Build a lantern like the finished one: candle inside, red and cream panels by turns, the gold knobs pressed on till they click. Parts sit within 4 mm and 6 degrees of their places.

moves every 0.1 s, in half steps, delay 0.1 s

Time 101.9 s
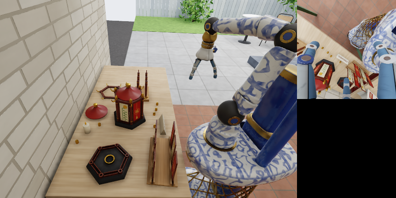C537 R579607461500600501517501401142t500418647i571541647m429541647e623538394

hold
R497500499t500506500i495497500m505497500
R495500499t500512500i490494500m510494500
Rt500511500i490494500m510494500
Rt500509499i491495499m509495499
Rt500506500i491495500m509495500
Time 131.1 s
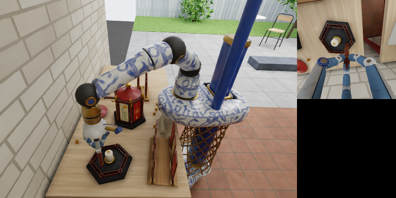C537 R457639355499600501435500424010t500488646i512507646m488507646e524554395

hold
hold
hold
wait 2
R497504483
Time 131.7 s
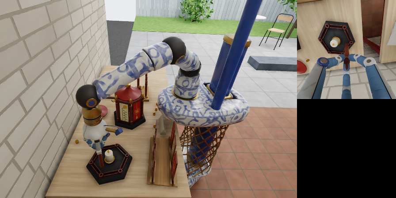C537 R457639355499600500435500424010t500488646i512507646m488507646e524554396

R492510467499498498500
R493514469
R495514484
R499514494498500501500
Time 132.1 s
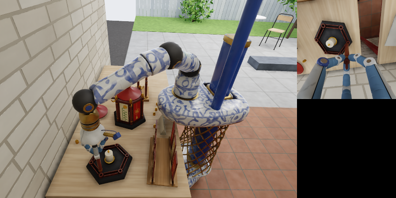C537 R456641350500600500436500423010t500488646i512507646m488507646e522558394

R501516497
R500520500
R500520500
hold
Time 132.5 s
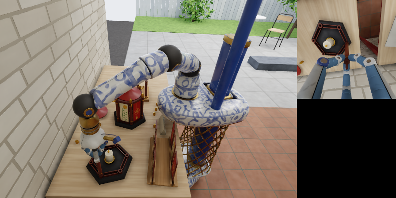C537 R456645349500600500436499423010t500488646i512507646m488507646e521561393

Ri484493491
hold
hold
Rt500506497i492496496m509495495
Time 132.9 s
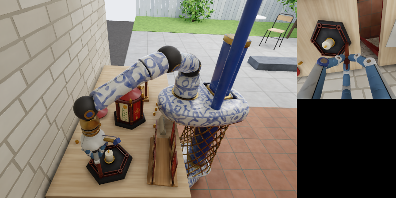C537 R456646349500600499436499423010t500488646i511507646m488507646e521561393

Rt500499500i500499500m501500500
Ri501500500m499500500
Rt500499500i501501500m499501500
Rt500498500i501501500m498501500
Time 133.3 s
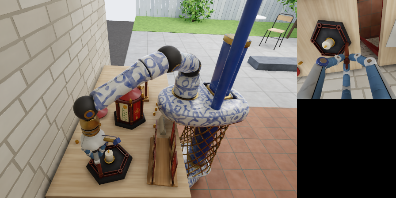C537 R456646349500600499436499423014t500486647i513508647m486508647e521561393

Rt500497500i502502500
Rt500491500i507504500m493504500
hold
hold
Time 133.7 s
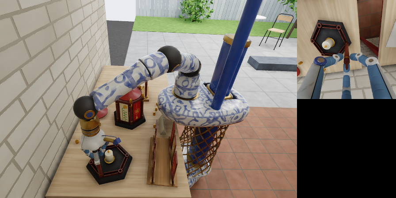C537 R456646349500600499436499423027t500478647i518511646m481511647e521561393

hold
hold
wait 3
R500492500
R500480500
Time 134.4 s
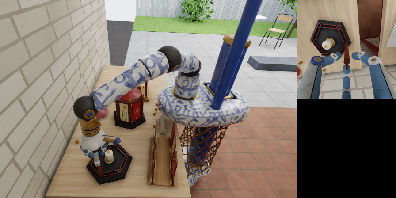C537 R456646349500600499436499423032t500476647i520512647m479512647e521561393

R501460502
R506442506
R515428521500502500500e524454514
R527424542e538436521
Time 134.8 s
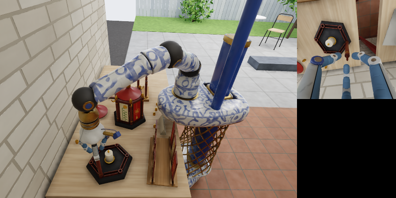C537 R456636350500600499436499423032t500476647i520512647m479512647e522557395

R539432565499506498500e549420536
R547444586499508498500
R547458600502508499500
R548470604503508498500
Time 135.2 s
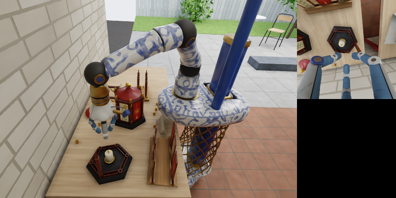C537 R465623365499600498433498426032t500476647i520512647m479512647e532540402

R547480607503508498500
R546484610502508499500
R545490611502508499500
R543494612503510498500e536456572
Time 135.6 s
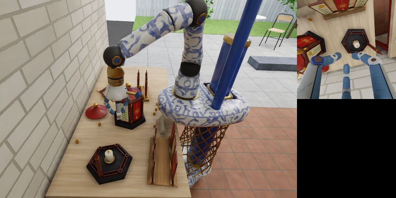C537 R476619390499600498428498431032t500476647i520512647m479512647e544523422

R540498611503510498500e532464574
R540500611502510499500e527468581
R539504612502510499500e523472589
R537506613502508499500
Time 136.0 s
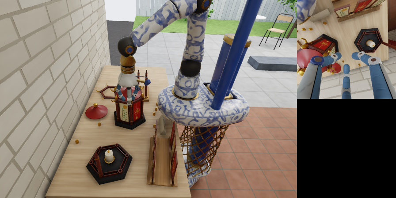C537 R483619411499600499424498435032t500476647i520512647m479512647e549517434

R534508612502508499500
R532510613503510498500
R532514613503510498500
R531516612502508499500
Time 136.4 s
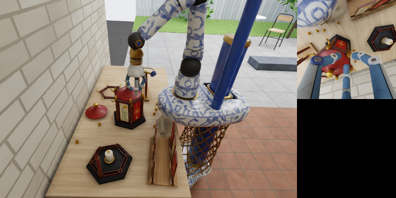C537 R491621437500600499419499441032t500476647i520512647m479512647e555513462

R527516612502508499500
R525518613502508499500
R525522613503508501500e530510554
R525524613504508500500e525510543
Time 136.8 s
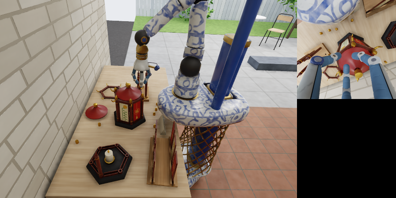C537 R497625461499600499416499446032t500476647i520512647m479512647e561515477

R521526613504508500500
R518528613503506501500
R515530612
R512532611e490510529
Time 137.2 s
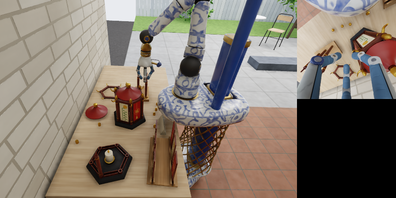C537 R501630482499600499414499449032t500476647i520512647m479512647e564516482

R508532600
R506530585
R503522561
R501516537
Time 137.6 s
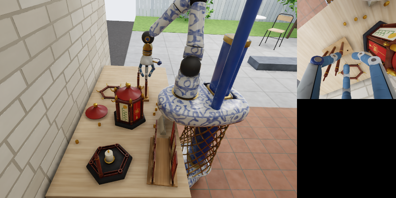C537 R503637501499600499414499449032t500476647i520512647m479512647e563520491

R500508519
hold
hold
hold
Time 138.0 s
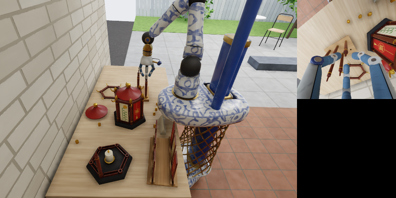C537 R503639505499600500414499450032t500476647i520512647m479512647e562521494

hold
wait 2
R503512501
R504528502
R503540501
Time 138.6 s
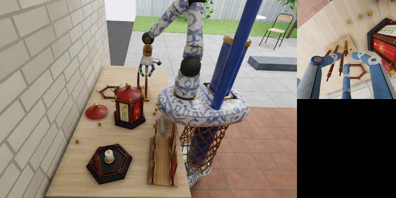C537 R503640505499600500414499450032t500476647i520512647m479512647e562521495

R500542500
R502536499
R502528499
R500514500
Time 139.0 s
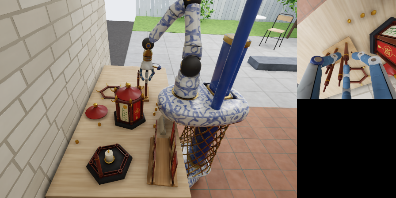C537 R503648505499600500414499450032t500476647i520512647m479512647e557525501

R500504500
hold
hold
Rt500503500i498498500m503498500
Rt500505500i496497500m505497500
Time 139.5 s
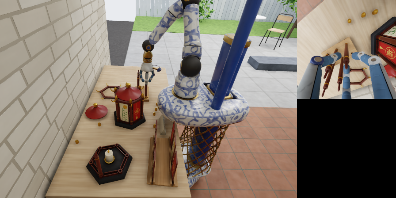C537 R503650505499600500414499450032t500477647i520512647m479512647e556525502

Rt500505500i496497500m505497500
Rt500505500i495497500m505497500
Rt500505500i495497500m505497500
Rt500505500i495497500m505497500
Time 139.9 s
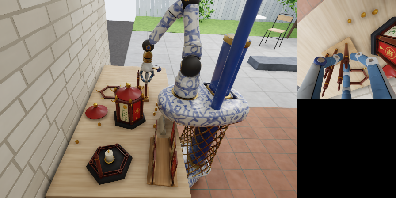C537 R503650505499600500414499450019t500483647i516509647m485509647e556525502

Rt500505500i495497500m505497500
Rt500501500i497499500m502499499
Rt500505497i493496496m507496495
Rt500509495i488493492m513492492
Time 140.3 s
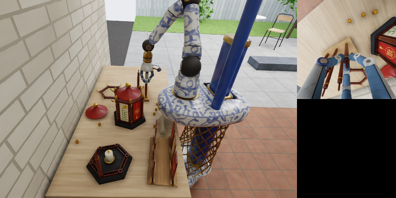C537 R503650505499600500414499450013t500486647i512507647m487507647e556525502

R500498500t500513493i483490489m518490489
R500488500i484491490m517491490
R500478500
R500472500
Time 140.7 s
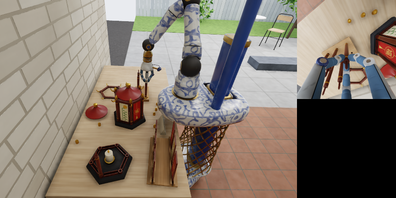C537 R503649505499600500414499450010t500487646i511506646m488506646e557525501

R500470500
R500480500
R500492500
hold
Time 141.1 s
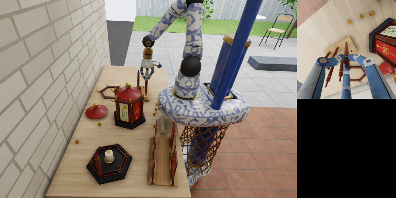C537 R504644505499600500414499450010t500487646i511506646m488506646e560523497

hold
R498490489
R496480474
R499462452e506474443
R501450432e515466419
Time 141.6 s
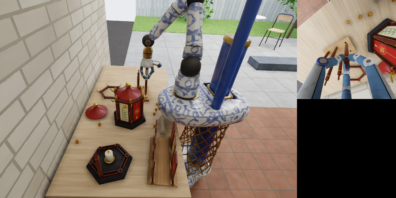C537 R503641503499600500414499450010t500487646i511506646m488506646e561522495

R508444416e534476431
R514446410497500499500e556494469
R520444409e568508504
R521442406497500499500e565516520
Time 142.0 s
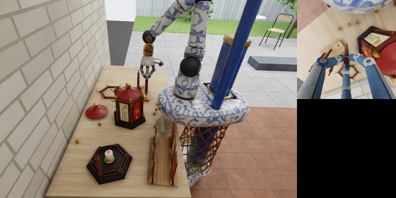C537 R504630486499600501414500450010t500487646i511506646m488507646e567516482

R522444403e551516523
R523448402e535514519
R521450399e517508513
R518454397e499502503
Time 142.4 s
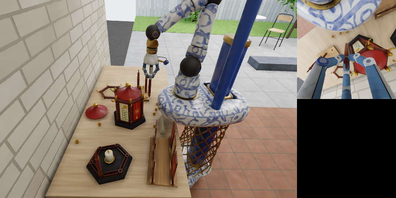C537 R510617463499600501414500450010t500487646i511506646m488507646e579519485

R509460394e480494491
R504468393496500498500
R493480390
R480492388
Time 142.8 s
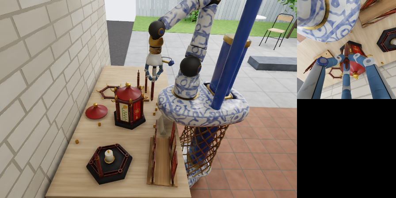C537 R511610440500600501414500450010t500487646i511506646m488507646e573516480

R470504390
R460514393
R453524398
R449530402497500502500
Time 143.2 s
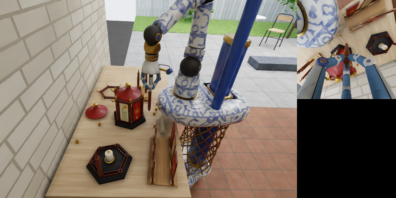C537 R505611417501600500414501449010t500487646i511506646m488507646e559513460

R447534406
R445538407
R442542406
R443544408
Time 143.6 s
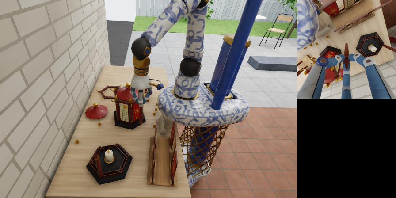C537 R495618400501600500414501449010t500487646i511506646m488507646e550515443

R444544410
R443544411498500504500
R444546410e454554415
R445546412m516490491
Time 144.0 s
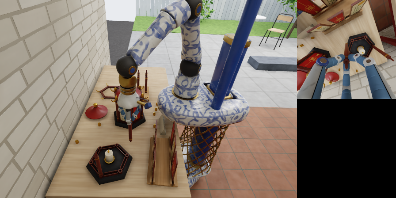C537 R482629378501600500414501450010t500487646i511506646m488507646e535526419

R451542417
R458536429
R470526450
R482516469
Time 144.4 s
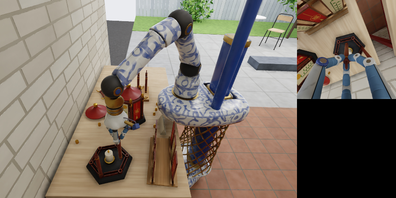C537 R474637363501600499414501450010t500487646i511506646m488506647e529536409

R491508485
hold
hold
hold
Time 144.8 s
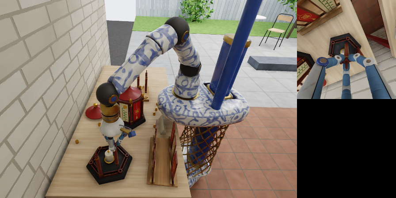C537 R472640359501600499414500450010t500487646i511506646m488506647e527540406

hold
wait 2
R512502486501500502500
R524508474504500502500
R523510477504500502500
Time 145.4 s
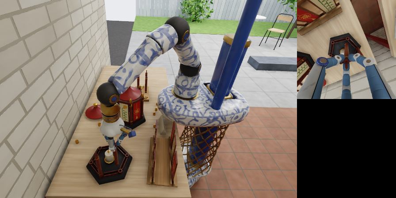C537 R473640357500600499414499450010t500487646i511506646m488506647e528540405

R514510485
R504514495
R502518499
R500520500
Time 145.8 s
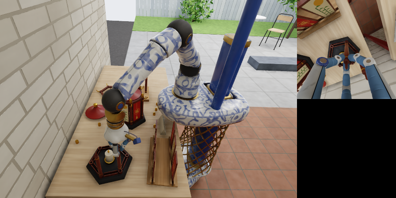C537 R476642354499600500414499450010t500487646i511506646m488506647e529541403

R500518500
R500512500
hold
hold
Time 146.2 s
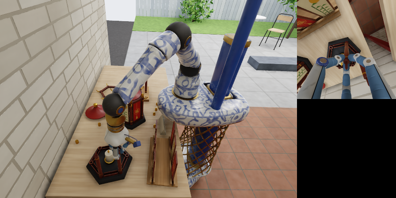C537 R476646354499600500414499450010t500487646i511506646m488506647e528543402

Rt500509495i489493493m512493493
Rt500503499i496498498m504498498
Rt500499500i501500500m499500500
Rt500499500i501501500m499501500
Rt500498500i501501500m499501500
Rt500498500i502501500m498501500
Rt500494500i505503500m494503500
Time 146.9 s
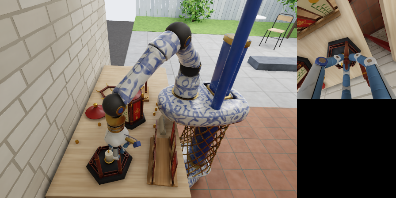C537 R476646354499600500414499450016t500484646i514508646m486508647e528543402

Rt500492500i507504500m493504500
Rt500494500
hold
Rt500499500
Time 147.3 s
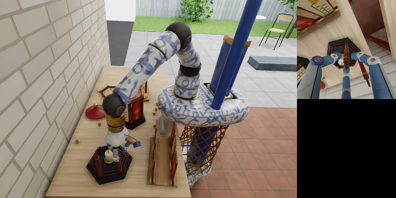C537 R476646354499600500414499450031t500477646i520511646m479511647e528543402

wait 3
R501490502
R500480500
R500462500
R503444501
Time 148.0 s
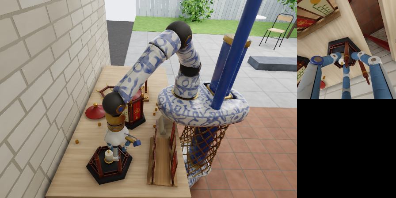C537 R476643354499600500414499450031t500476646i520512646m479512647e529541403

R509426511
R515416526500498500500
R520420553
R523432577502498499500
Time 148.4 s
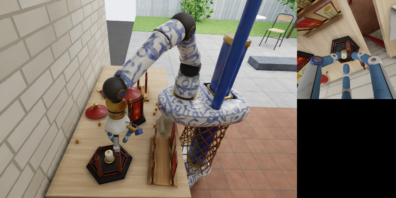C537 R478630357499600500414499449031t500476646i520512646m479512647e533535409

R522450596502496499500
R523466605
R521478611501498497500
R521484613501498497500
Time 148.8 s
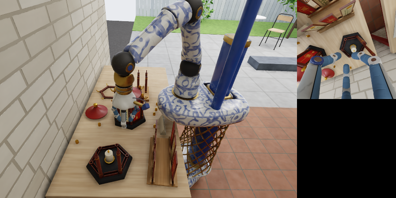C537 R483618378498600500415498447031t500476646i520512647m479512647e541520428

R517492615502496499500
R516498614502496499500
R514502615
R513504616502496499500
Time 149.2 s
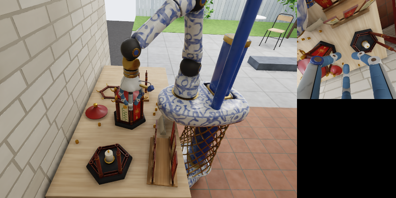C537 R487616402498600499417498445031t500476646i520512647m479512647e548515444

R513506616
R512510614503496498500
R511512612
R509514613502496499500
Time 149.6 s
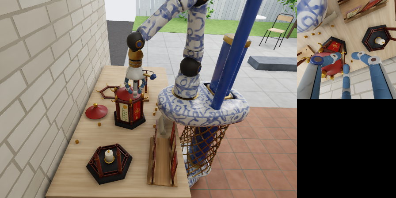C537 R489618427499600500418499443031t500476646i520512647m479512647e554513456

R507516614
R506516615502496499500
R505518614
R502520613502498499500
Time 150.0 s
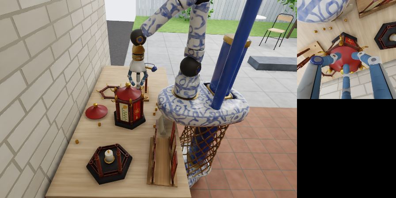C537 R491621451499600499420499440031t500476646i520512647m479512647e558513461

R503522615502496499500
R500522614
R500524614504498500500
R497524613504498500500
